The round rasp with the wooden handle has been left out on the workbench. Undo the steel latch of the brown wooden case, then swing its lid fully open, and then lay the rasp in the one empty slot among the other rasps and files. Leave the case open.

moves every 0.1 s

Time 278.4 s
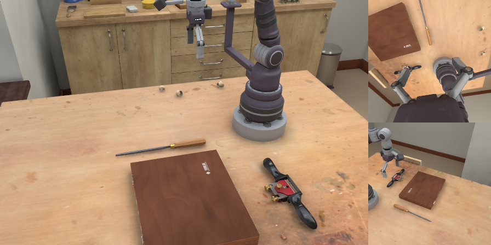C534 R508586456500600500479500598092e549553475

R500500500500500500494
R503505495
R508512486500500502484
R514522475499500503500
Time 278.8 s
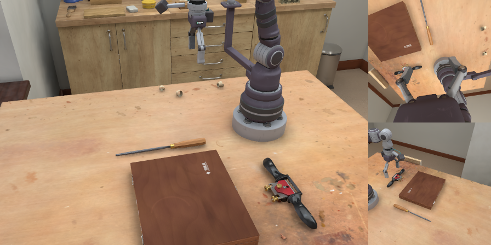C534 R509588454499600500479500598078e550553475

R520530466499500504485
R524537460498499505500
R526540457498499505483
R527542456498499506500
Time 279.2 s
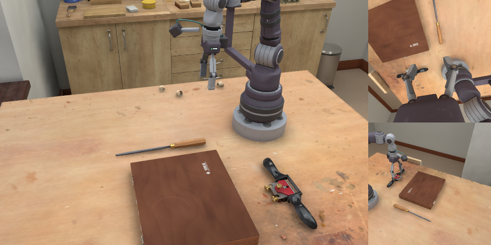C534 R515599442494600499478500598062e555552474

R526543456498500506484
R526544456498500506500
R525544457498500505484
R525545457498499505500
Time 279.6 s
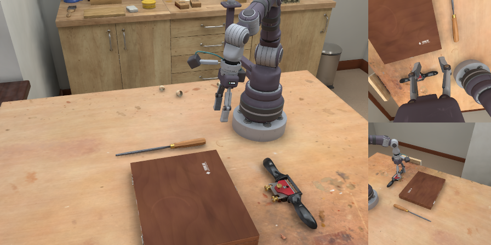C534 R524615426487599497478500598039e555554467

R525547458498499505500
R524548459498499506500
R523550461498499506500e496525460
R521552464498499505500e494530461
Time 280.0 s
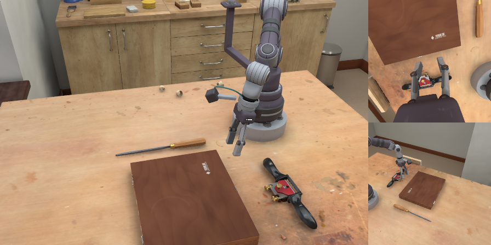C534 R531628414481598496477499597036e554559455

R519554468498499505500e493535462
R515549475498500504500e495534468
R510541484498500503500e495529476
R505528492e496520486
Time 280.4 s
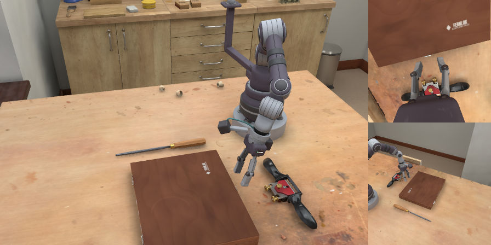C534 R536646405475597495477500597036e552570444

R502515496499500501500e497511493
hold
hold
hold
R500501500
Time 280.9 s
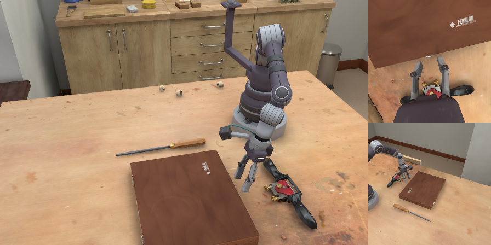C534 R537648404475597494477500597036e551573442

R500504500499500504500
R500507500498500508494e503506496
R500512500497500513500e506511492
R500515500496500517488e509516489
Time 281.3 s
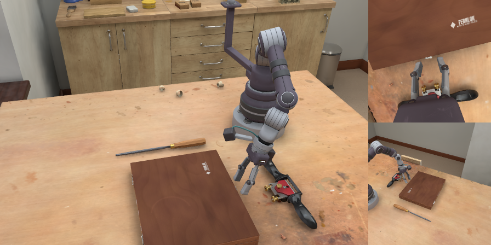C534 R537651404466594492477500597035e552574441

R500515500495500519500e512519488
R499514500495500518490e512520488
R499513500496500513500e508518491
R499511500498500508500e504515493
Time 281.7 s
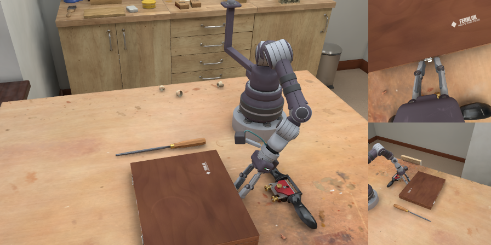C534 R536656404449585488477500597022e555581437

R499508500
hold
hold
R500500500500500500478
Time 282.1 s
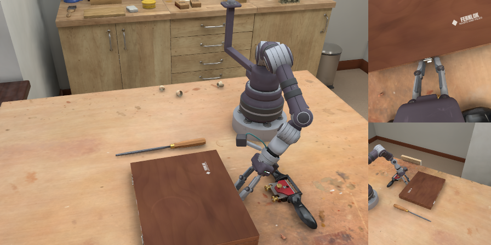C534 R536657404447584488477500597022e556583436

hold
hold
hold
hold
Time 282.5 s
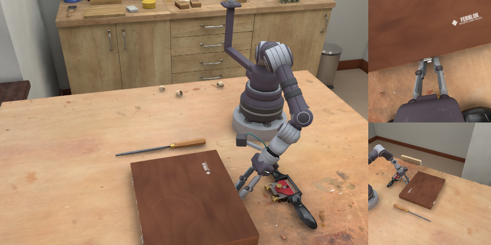C534 R536657404447584488477500597017e556583436

hold
hold
hold
R500499500502500492500
R501498500504500483500
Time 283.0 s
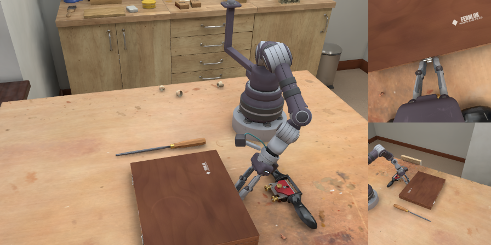C534 R536657404451586489477500597017e555583437

R501497500506500475500
R501497500507500471500
R501496500507500470500
R501496500507500469500
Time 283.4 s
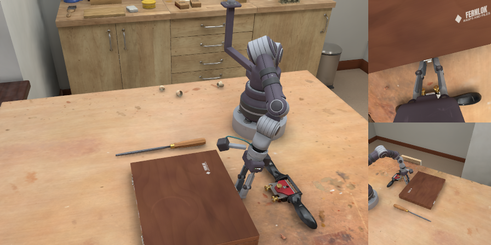C534 R536656404477597495477500597017e546580440

R500496500507500469500
R500496500507500470500
R499497500507500472500
R499497500506500476510
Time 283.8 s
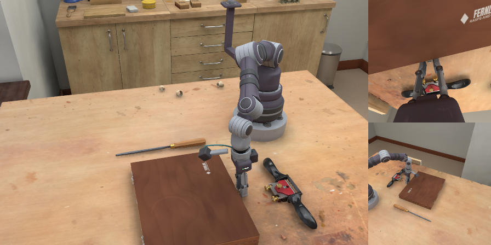C534 R537655404511599503477500597017e539584442

R499498500504500484505
hold
hold
R500500499499500501500
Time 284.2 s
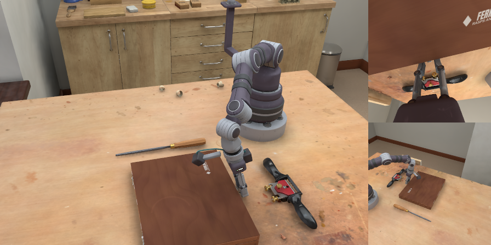C534 R536654405525597506477500597022e538588441

R501502499497500510500
R501503500495500520500
R501504501493500529500
R501503501492500534500
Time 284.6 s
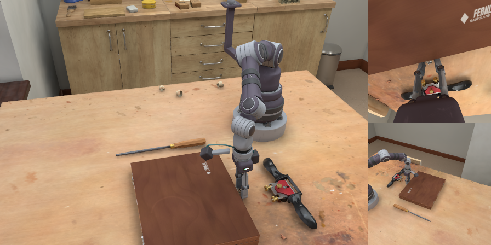C534 R537656404503600501478500597022e540583442

R501503501491500537500e523488495
R502503500490499537500
R501502500491499534500
R501501499492499530478
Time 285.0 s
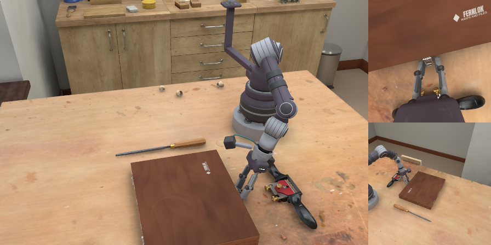C534 R537657405463593492477500597022e548580439

R501500499494499520500
hold
R500500500499500504500
hold
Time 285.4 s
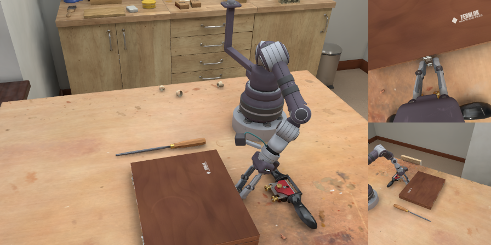C534 R537657405451587488477500597017e553582437

hold
R501500500501500498500
R501499500503500490500
R501497500505500481500
R501496500507501473500
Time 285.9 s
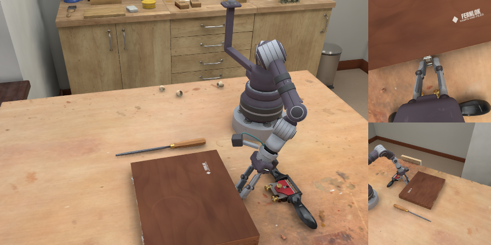C534 R537656405459591490477500597017e551581438

R500495500508501469500
R500494500508500467500
R499494500508500467500
R498494499508500467500
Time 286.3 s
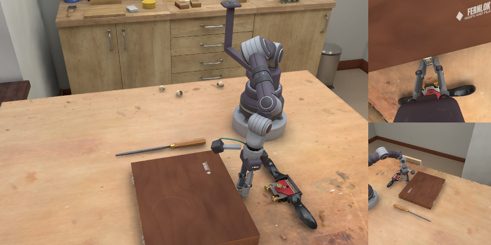C534 R538655405490599498477499597017e542581442

R498494499507500467500
R497495499507500469500
R497495499506500473500
R497497499504500482500
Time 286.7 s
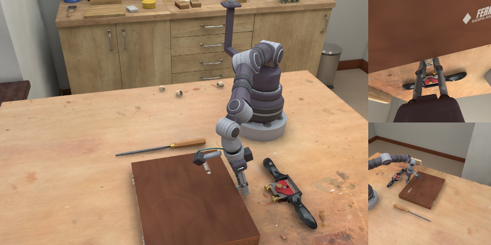C534 R537653405531595508477500597017e538590440

hold
hold
hold
hold
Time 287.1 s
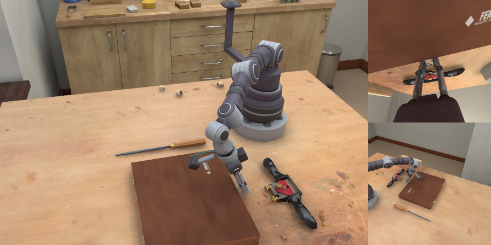C534 R537653405539592509477500597017e538594440

hold
R499500500500500501521
hold
hold
hold
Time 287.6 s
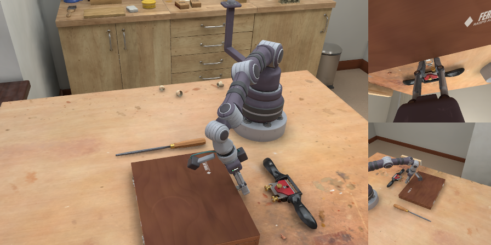C534 R536653405538592509477500597022e538594440

hold
hold
R503500500498501505532
R508499502496501515500
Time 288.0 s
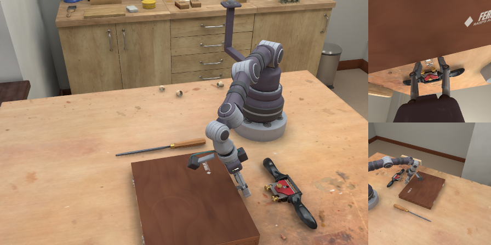C534 R537653404537592509477500597042e538593440

R511498508494500525500e496462513
R510498515493499532500e495461516
R507499522492498536500
R502501526491498539500
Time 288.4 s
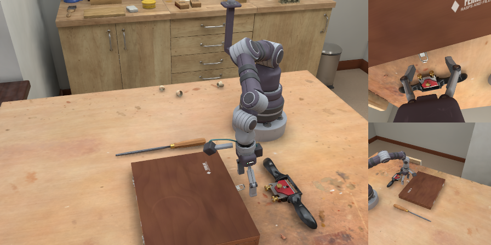C534 R540653408507600502478499598070e537581444

R500504526490499539500
R498507520491499535500
R495510512492499528500
R493513505495499517500
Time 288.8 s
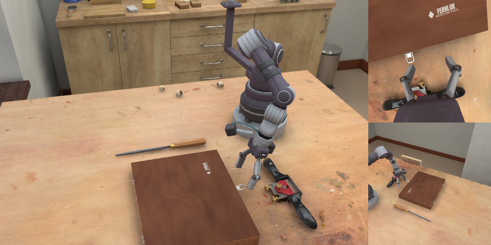C534 R540655415467594493478500598070e542577443

R491512501
R493503499
R495488499500500501500
R496470499498499502500
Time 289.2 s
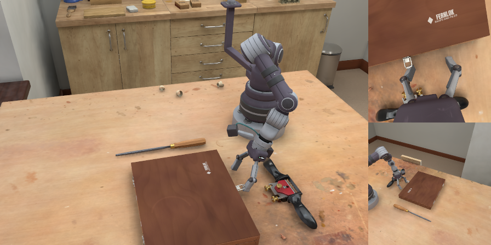C534 R537657415461591491477500597070e543579442

R494457498495498502500
R489450496487494502500
R483448494480491502500
R476450492475488503500
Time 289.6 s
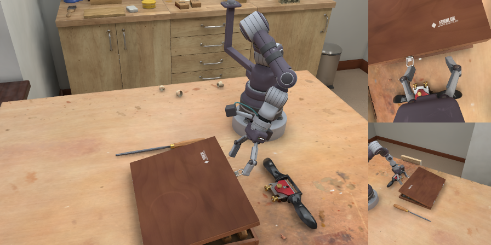C534 R535643414460590481473508596070e542567452

R471451492476487505500e496468553
R465450491482488509500
R459450490489490512500
R452454489495493516500
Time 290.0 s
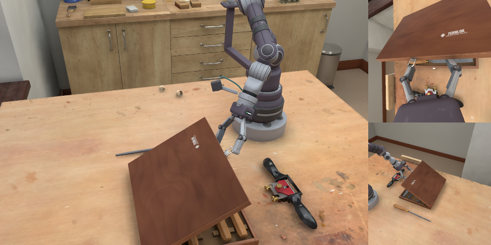C534 R526627412459579455459529587071e542557467

R447459488497495518500
R444463487497497519500
R442466486496499520500
R439473485495500521500
